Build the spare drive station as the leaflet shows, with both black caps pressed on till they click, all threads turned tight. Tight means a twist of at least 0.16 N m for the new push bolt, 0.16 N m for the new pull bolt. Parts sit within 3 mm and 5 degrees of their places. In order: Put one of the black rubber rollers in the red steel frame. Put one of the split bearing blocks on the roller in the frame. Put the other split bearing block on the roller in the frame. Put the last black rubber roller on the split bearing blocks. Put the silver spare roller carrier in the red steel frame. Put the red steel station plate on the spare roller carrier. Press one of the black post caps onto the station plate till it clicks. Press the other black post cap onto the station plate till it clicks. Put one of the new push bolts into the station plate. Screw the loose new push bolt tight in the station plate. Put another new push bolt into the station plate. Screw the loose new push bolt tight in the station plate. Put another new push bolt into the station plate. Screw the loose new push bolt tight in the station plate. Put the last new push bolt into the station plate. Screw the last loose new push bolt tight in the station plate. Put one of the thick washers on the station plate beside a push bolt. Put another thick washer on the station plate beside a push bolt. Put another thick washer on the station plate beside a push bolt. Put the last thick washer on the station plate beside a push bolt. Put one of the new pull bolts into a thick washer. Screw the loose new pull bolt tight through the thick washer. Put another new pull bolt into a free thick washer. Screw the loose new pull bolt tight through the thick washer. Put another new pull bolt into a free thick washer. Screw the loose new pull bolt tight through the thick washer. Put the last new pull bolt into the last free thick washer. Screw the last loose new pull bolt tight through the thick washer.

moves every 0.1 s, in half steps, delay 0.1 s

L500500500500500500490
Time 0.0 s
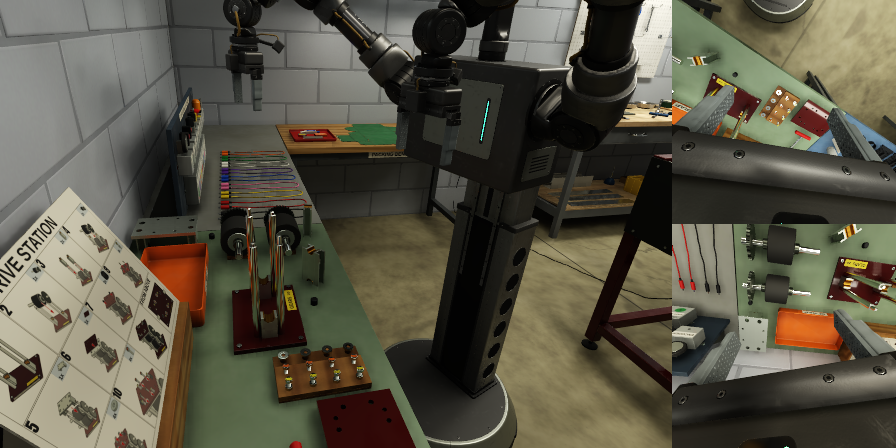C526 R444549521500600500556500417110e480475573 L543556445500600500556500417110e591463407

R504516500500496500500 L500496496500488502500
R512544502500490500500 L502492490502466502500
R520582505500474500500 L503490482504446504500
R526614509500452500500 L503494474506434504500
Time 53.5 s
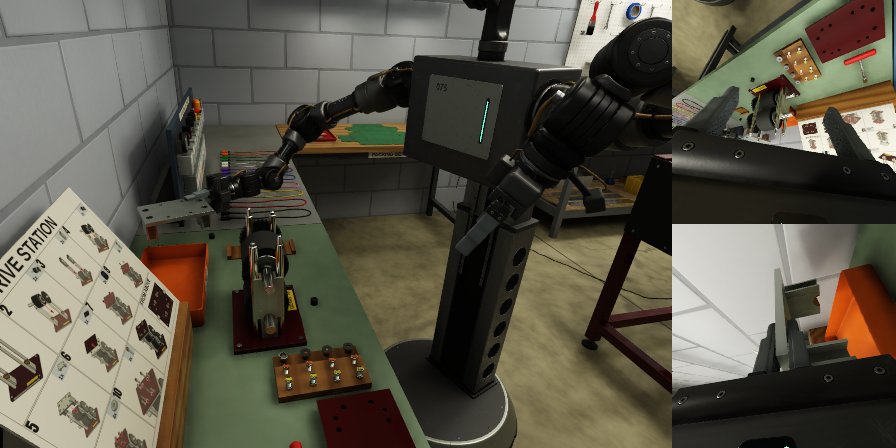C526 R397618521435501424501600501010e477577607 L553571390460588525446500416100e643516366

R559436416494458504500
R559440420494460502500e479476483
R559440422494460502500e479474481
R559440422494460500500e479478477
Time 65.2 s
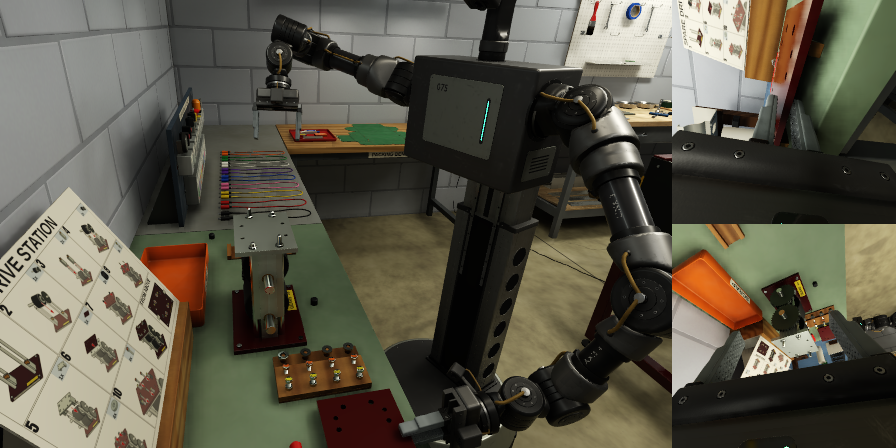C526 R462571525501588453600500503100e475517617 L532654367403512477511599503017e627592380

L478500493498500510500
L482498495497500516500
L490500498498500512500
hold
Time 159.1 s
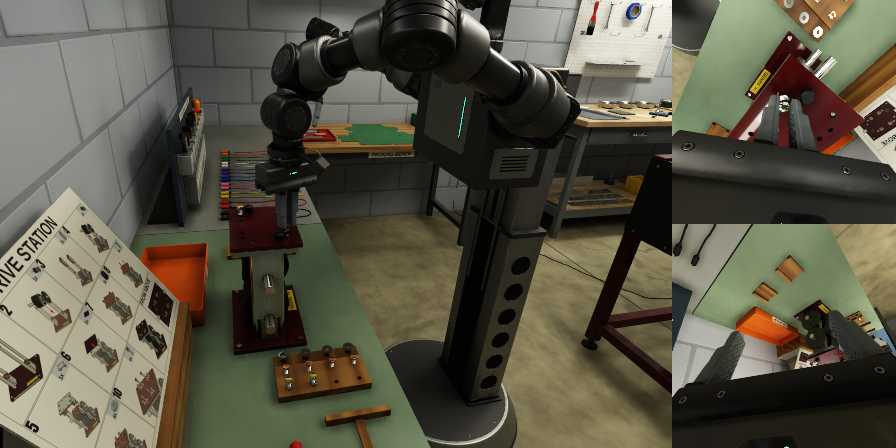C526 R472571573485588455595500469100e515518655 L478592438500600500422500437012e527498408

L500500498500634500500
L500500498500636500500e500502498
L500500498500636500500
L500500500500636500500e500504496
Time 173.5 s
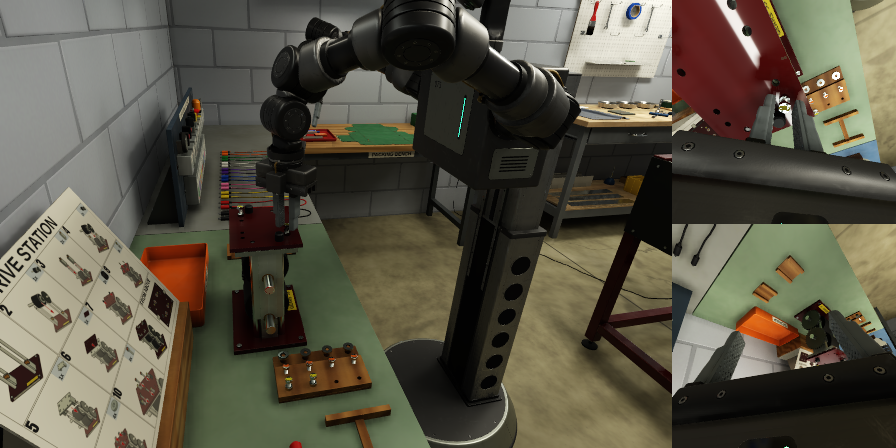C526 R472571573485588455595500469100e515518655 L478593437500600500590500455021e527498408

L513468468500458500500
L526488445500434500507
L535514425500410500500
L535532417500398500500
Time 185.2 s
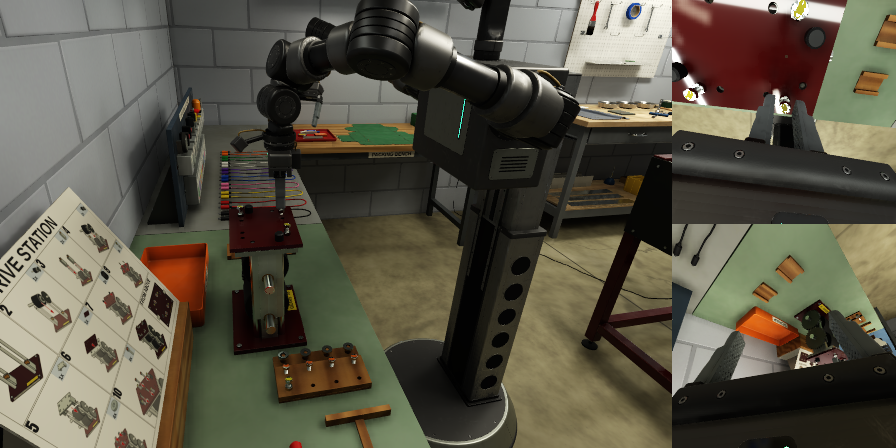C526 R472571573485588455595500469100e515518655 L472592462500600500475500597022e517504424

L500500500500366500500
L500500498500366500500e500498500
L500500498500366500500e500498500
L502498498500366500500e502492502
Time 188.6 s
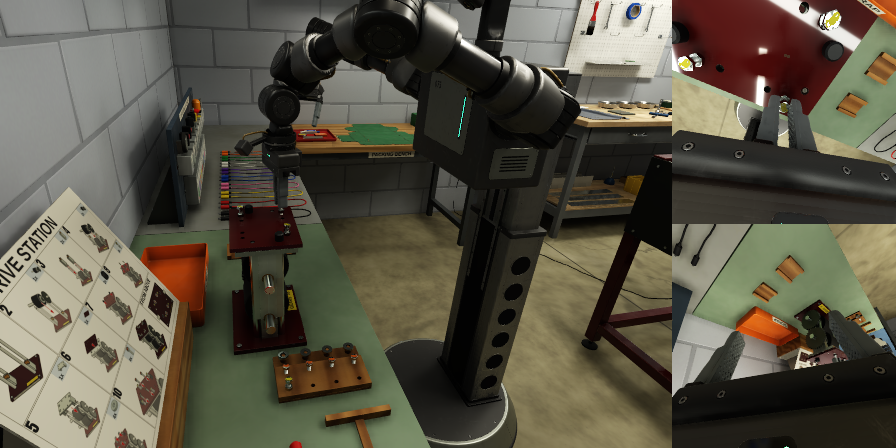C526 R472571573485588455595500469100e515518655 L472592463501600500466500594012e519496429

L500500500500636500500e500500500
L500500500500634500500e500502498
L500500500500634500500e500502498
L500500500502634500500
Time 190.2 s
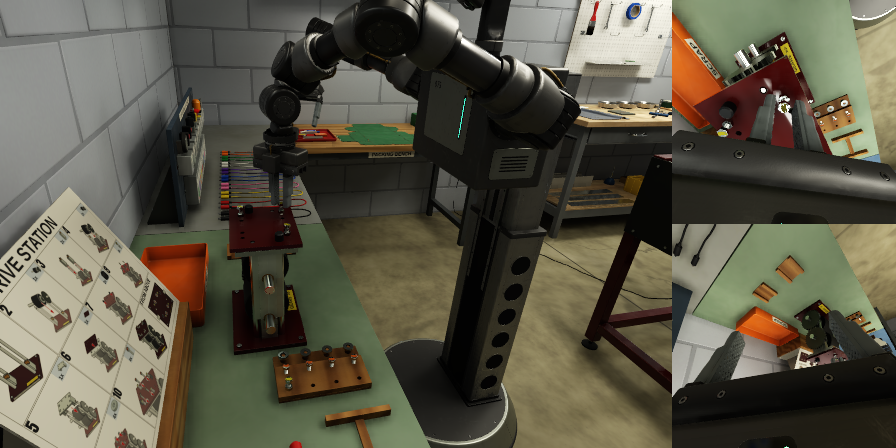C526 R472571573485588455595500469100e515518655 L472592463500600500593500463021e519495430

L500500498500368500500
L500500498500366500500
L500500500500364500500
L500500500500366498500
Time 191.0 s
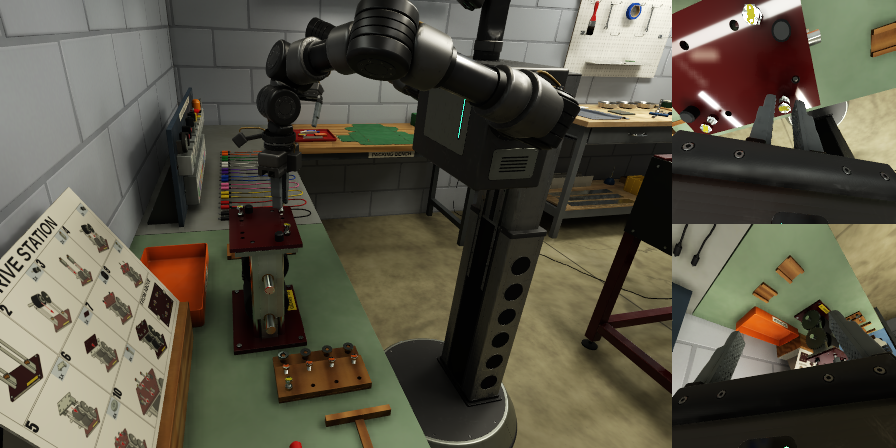C526 R472571573485588455595500469100e515518655 L472592462500600500520500598021e517504424

L500500500500366500500e500498502
L500500500500366500500e500502498
L500500498500366498500e500498502
L502500500500366498500e500498500
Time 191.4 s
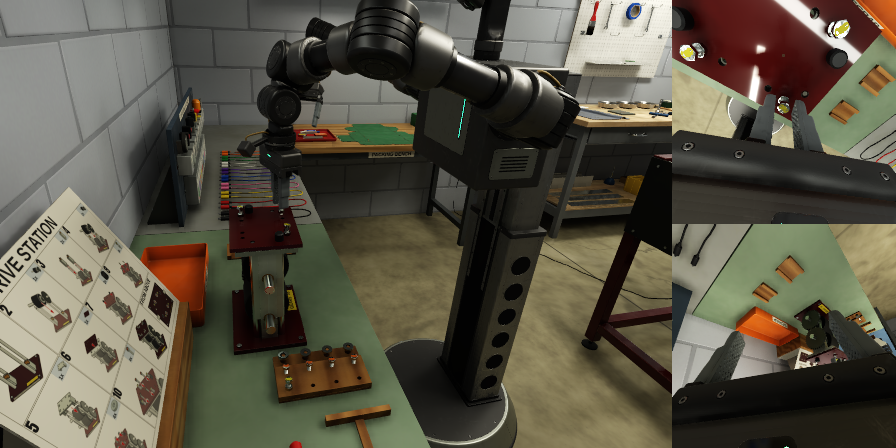C526 R472571573485588455595500469100e515518655 L472592462500600500437500577021e517504424

L502500498500366500500e500498500
L502500500498364500500e500502500
L502500500500366500500e500502500
L502500500500366500500e500498502
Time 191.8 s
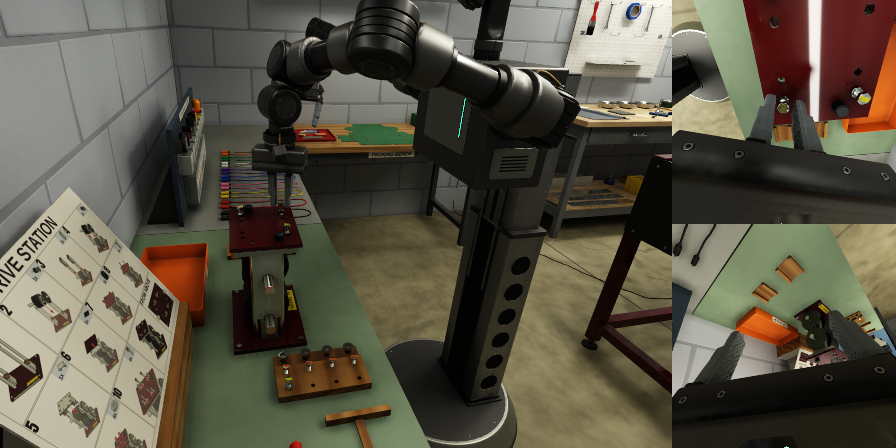C526 R472571573485588455595500469100e515518655 L472592462500600500400500500021e517504424

L500498500500364500500e500500498
L500500500500366498500e500500500
L502500500500366498500e498506500
L502500500500366500500e500500500
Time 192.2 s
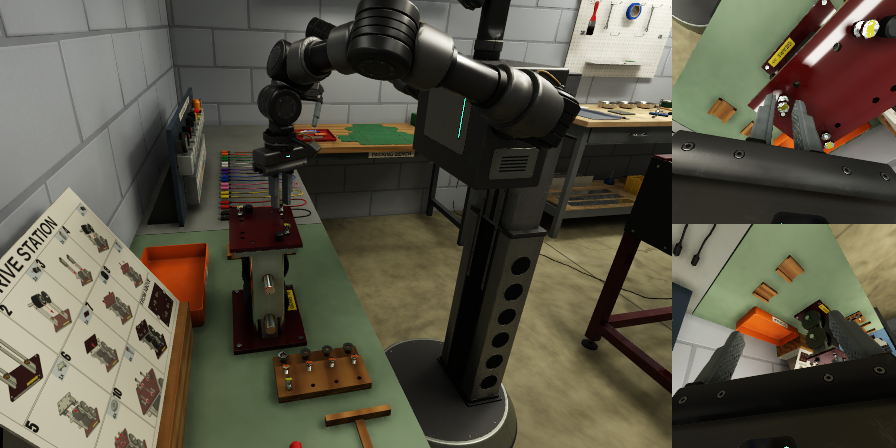C526 R472571573485588455595500469100e515518655 L472592462500600500429500430021e517504424

L500500502500374500500e500502498
L500500500500414500500
L500500500500460500487
hold
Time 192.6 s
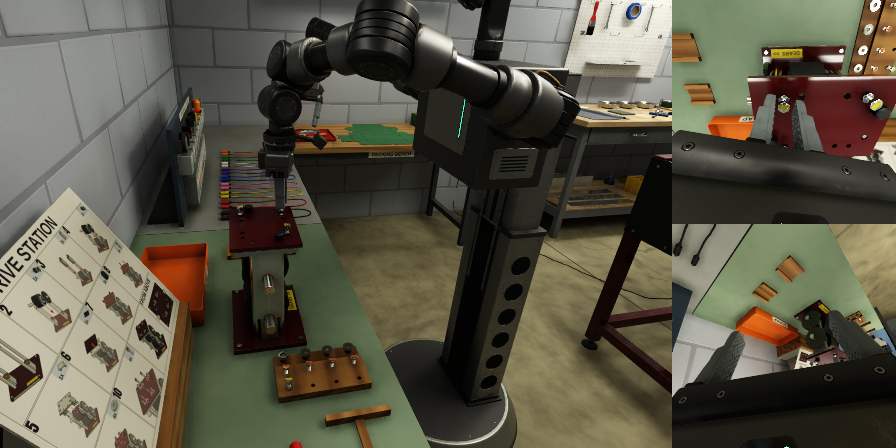C526 R472571573485588455595500469100e515518655 L472592463500600500501500400021e517505424

L500498500500500500500
hold
hold
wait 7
L502498498500548500500
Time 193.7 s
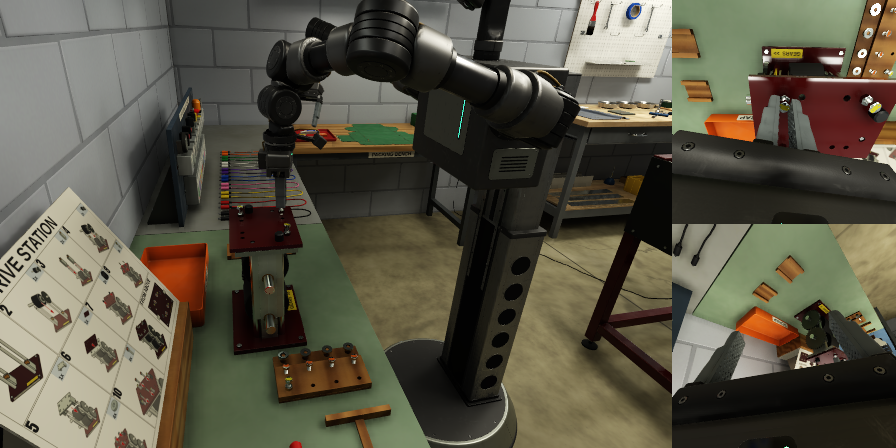C526 R472571573485588455595500469100e515518655 L472592463500600500502500400012e517505424

L502498498500598500500
L502498498500630500500e508470514
L500498498500636500500
L500498498500636500500
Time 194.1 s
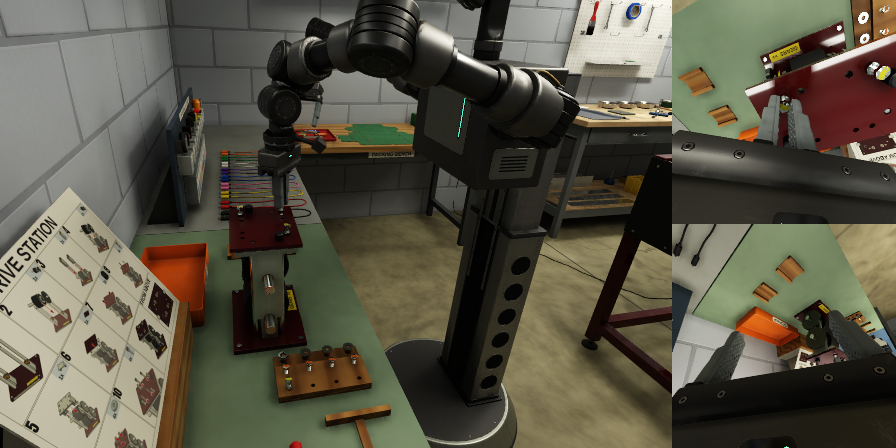C526 R472571573485588455595500469100e515518655 L472592463500600500454501411012e517502425

L500498498500636500500e507470518
L500498498500634502500
L500498498500636502500e506478512
L500498498500634502500
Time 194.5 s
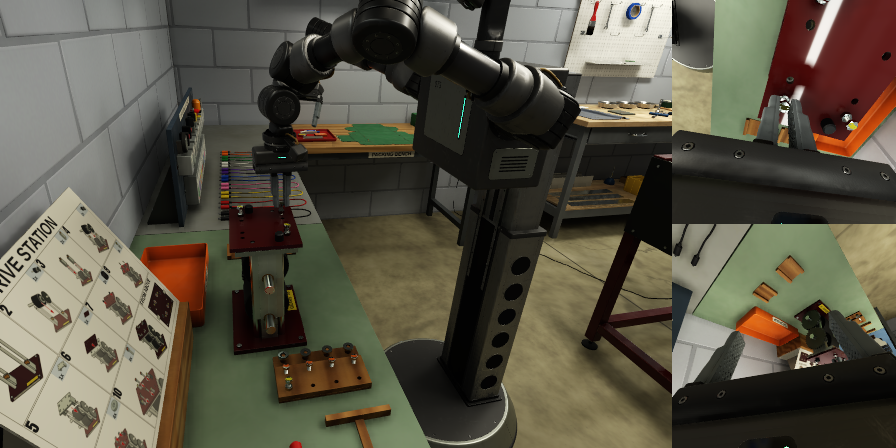C526 R472571573485588455595500469100e515518655 L472592463501600501405501469012e519497428

L500498498500636500500e502496504
L500498498500634500500e500502500
L498498498500636502500
L498498500500636502500e500498500
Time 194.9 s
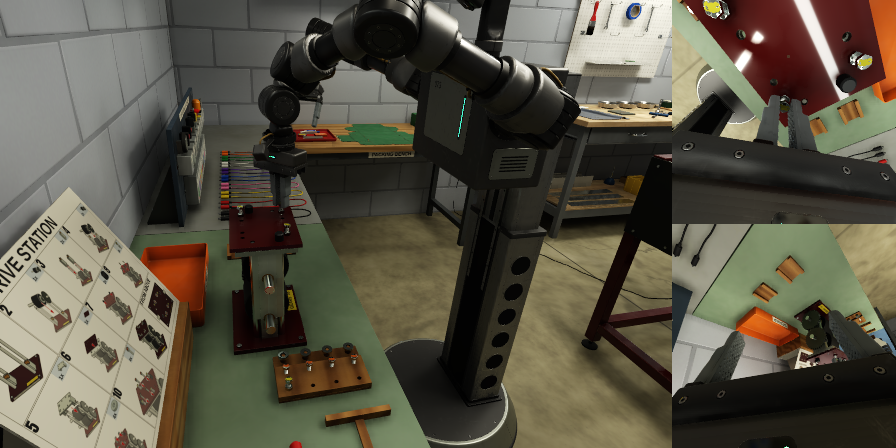C526 R472571573485588455595500469100e515518655 L472592463501600500422500562012e519496429

L498498500500634502500e500502498
L500498500500634500500
L500498500502634500500e500500498
L500498500500636502500
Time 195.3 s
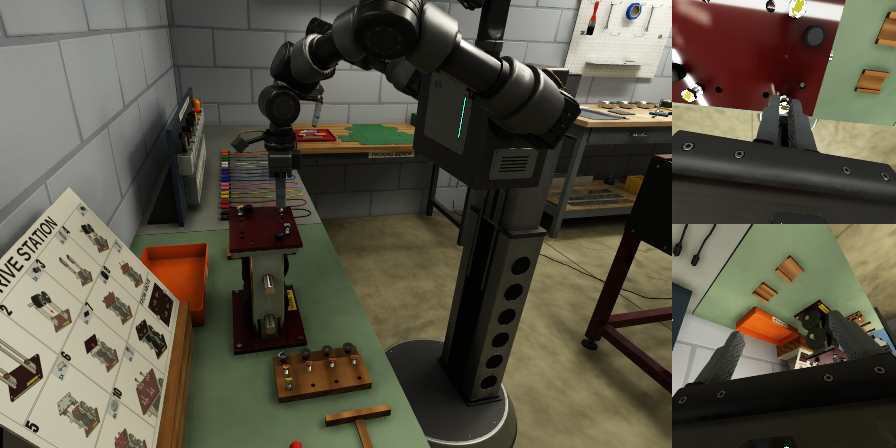C526 R472571573485588455595500469100e515518655 L472592463501600500499500600012e519495430

L500498500502634502500e500502496
L500498500500636500500e500502498
L500498500500634500500
L500498500500636500500e500498500
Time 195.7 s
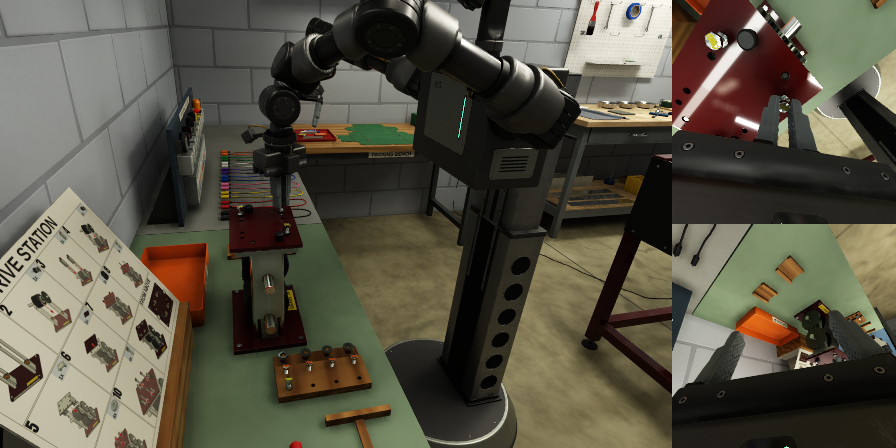C526 R472571573485588455595500469100e515518655 L472592463500600500576500565012e519495430

L500498500502634500500e500502496
L502498500500636500500e500502496
L502498500502628500510
L502498500500586500509
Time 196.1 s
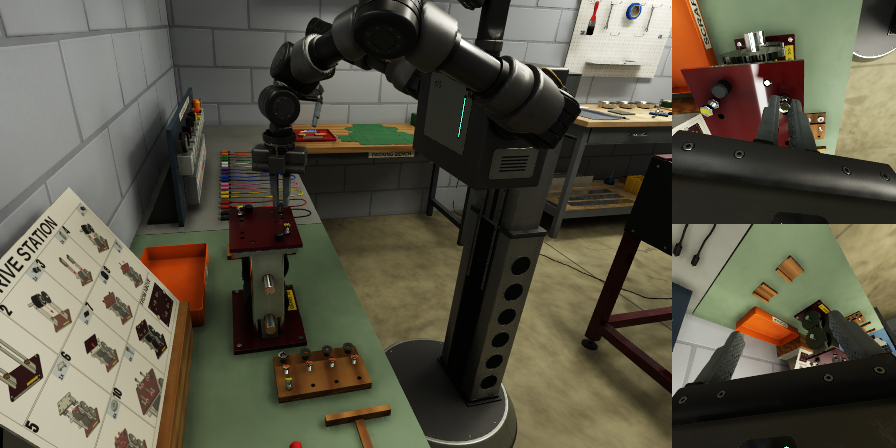C526 R472571573485588455595500469100e515518655 L472592463500600500598500482012e519496430

L502498500500540500500
hold
L500500500500492500500
L498500498500450500500
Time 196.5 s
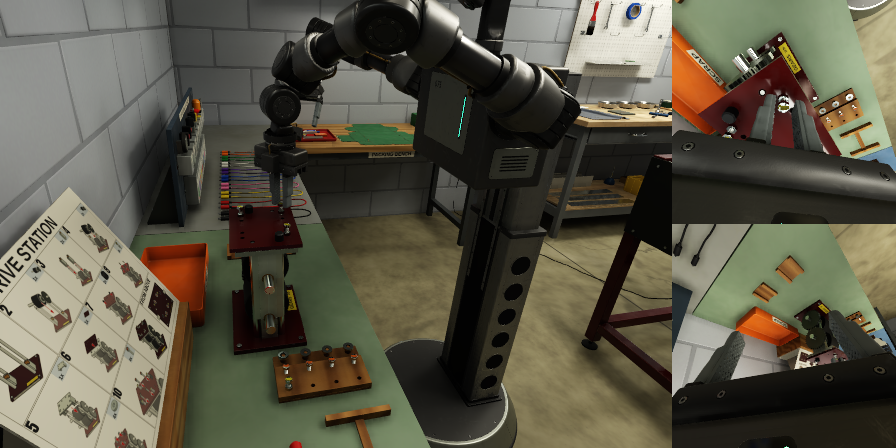C526 R472571573485588455595500469100e515518655 L472592463500600500584500446021e519494431

L498500500500404500500
L500500500500374500500
L500500500500366500500
L500500498500364500500
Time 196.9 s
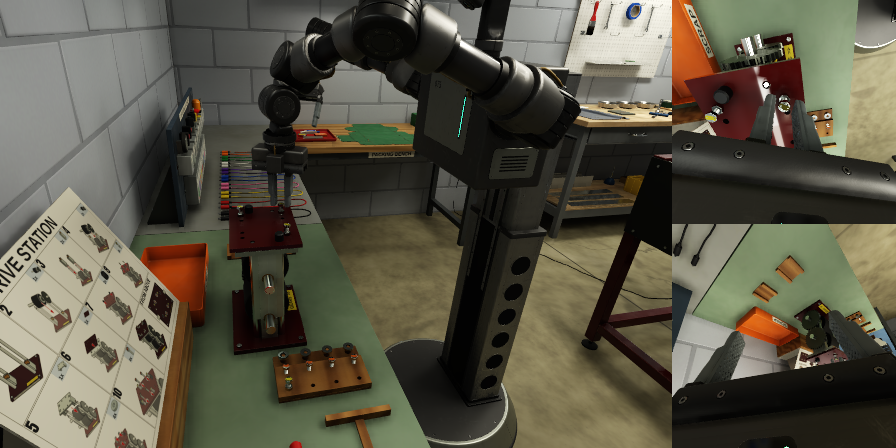C526 R472571573485588455595500469100e515518655 L472592463500600500600500493021e519497428

L500500500500364500500
L500500500500366500500
L500500500500366500500e494522492
L500500498500368500500e498506498
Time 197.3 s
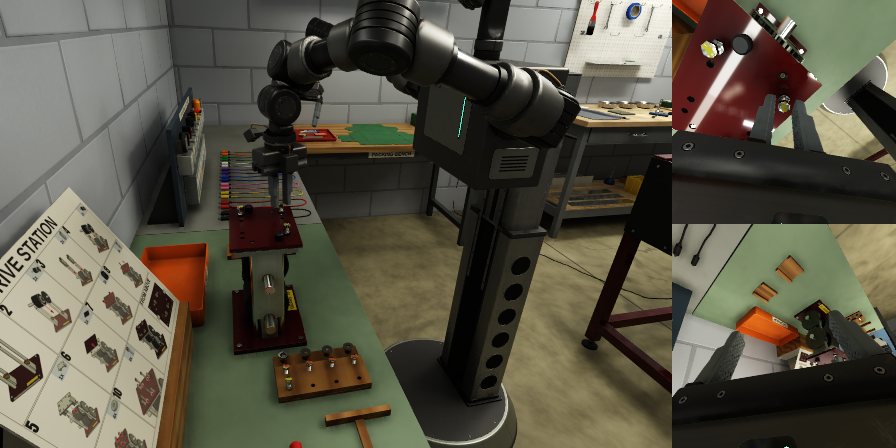C526 R472571573485588455595500469100e515518655 L472592463500600500568500574021e517503425

L500500498500366498500
L500500500500364498500e500498502
L500500500500364500500e500500502
L502498498498366500500e502492504
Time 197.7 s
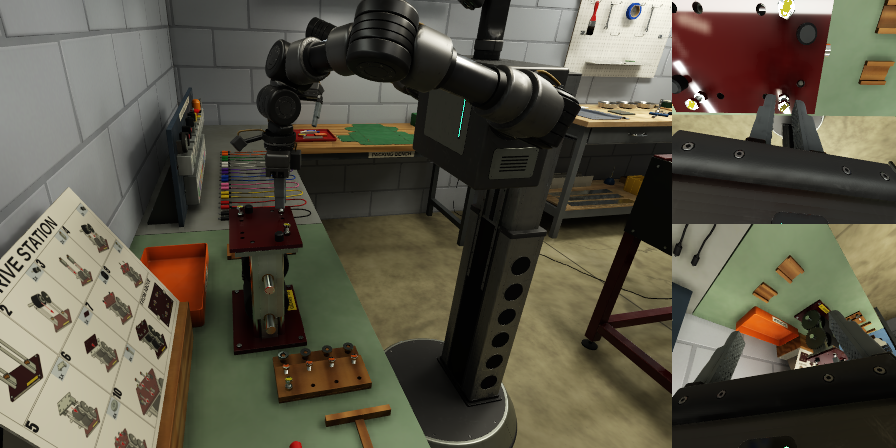C526 R472571573485588455595500469100e515518655 L472592463501600501487499599021e517505424

L502500500500366500500e500502498
L502500500500364500500e500500500
L502500500500366500500e500498500
L500500498500366498500e500500500
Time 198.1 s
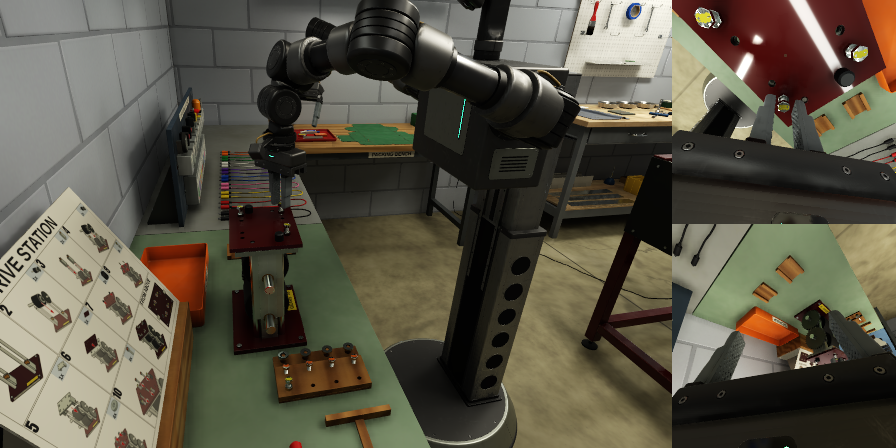C526 R472571573485588455595500469100e515518655 L472592462500600500415500552021e517504424

L500500500500364498500e500500500
L502502500500366500500e498506500
L502498500498364500500e502494502
L502498500500364500500e500500500
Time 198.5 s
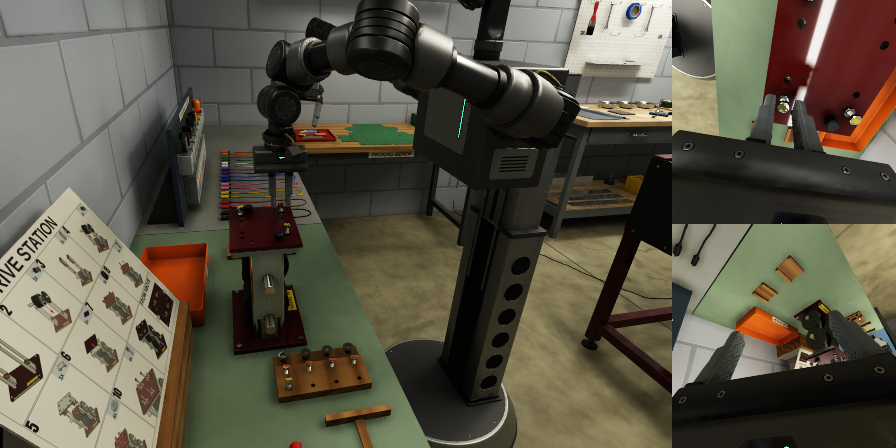C526 R472571573485588455595500469100e515518655 L472592462500600500402501478021e517504424

L500498500500366500500e500496502
L502502500500366500500
L500500500500374500500e496512496
L500500500500414500500
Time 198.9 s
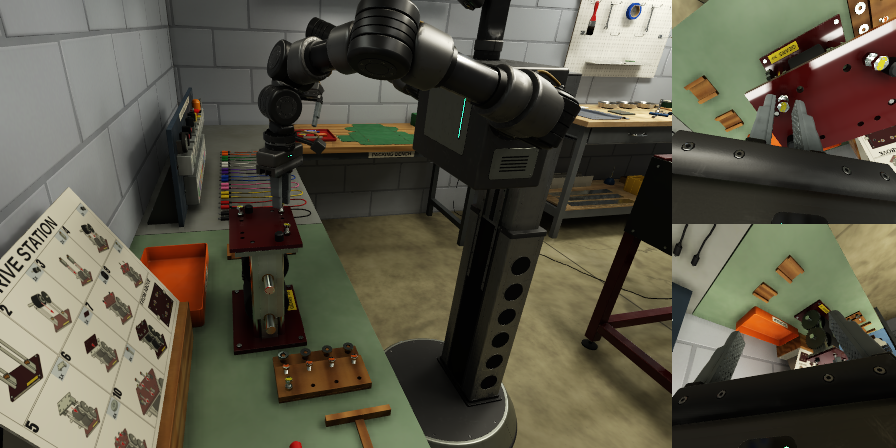C526 R472571573485588455595500469100e515518655 L472592462500600500465500406021e517504424

L500498500500462500487
hold
hold
hold
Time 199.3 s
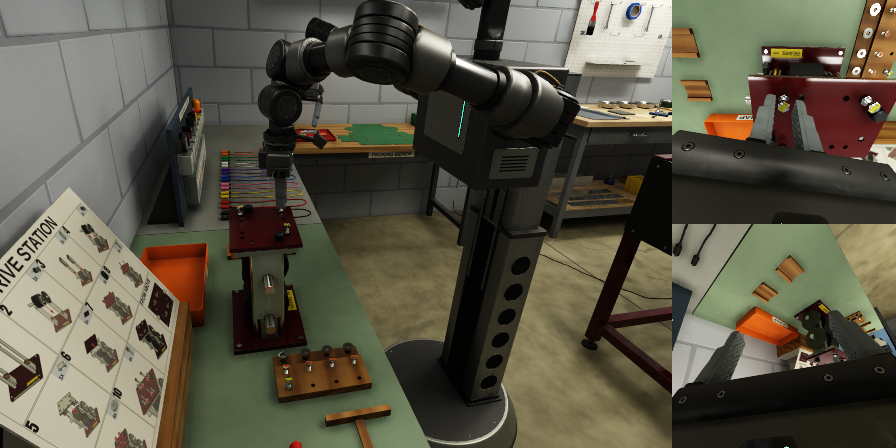C526 R472571573485588455595500469100e515518655 L472592463500600500503500400021e516506424

hold
hold
hold
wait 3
L500502498
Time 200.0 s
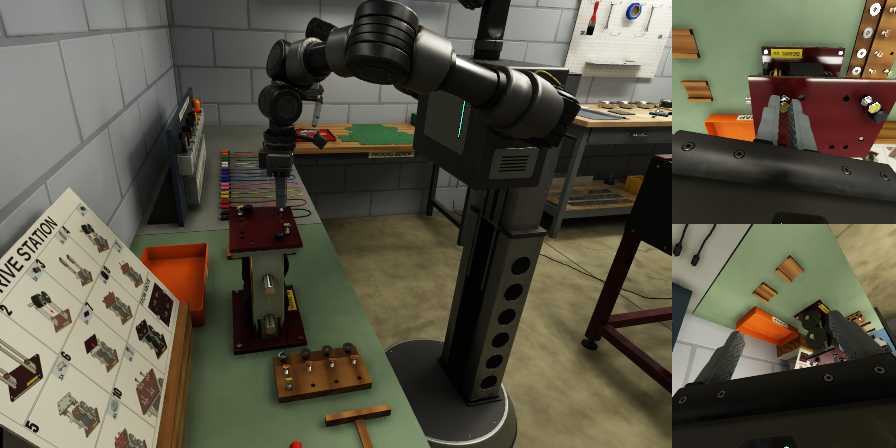C526 R472571573485588455595500469100e515518655 L472592463500600500502500400012e517506424

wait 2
L500502498500548500500
L500502498500598500500
L500502498500632500500e506474512
L498502498500634500500
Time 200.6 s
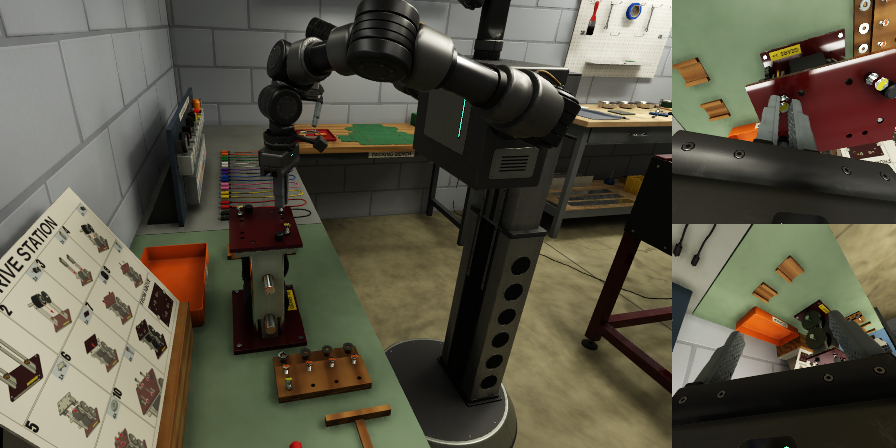C526 R472571573485588455595500469100e515518655 L472592462500600500464500407012e517505424

L498502498500634500500
L498502498500634500500e507472518
L498502500500636502500
L500502500500636502500
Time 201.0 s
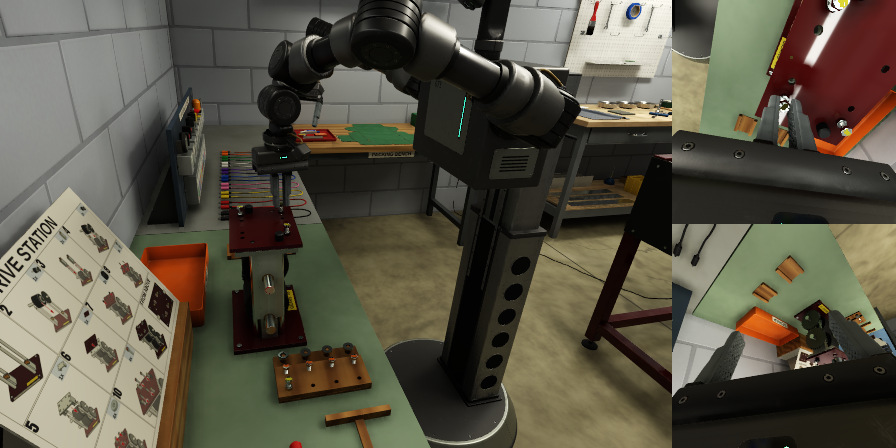C526 R472571573485588455595500469100e515518655 L472592462501600501405501468012e518500426

L500502500500636502500
L500502500500634500500e502490510
L500502500500634500500e498500504
L500502500500636500500e498504500
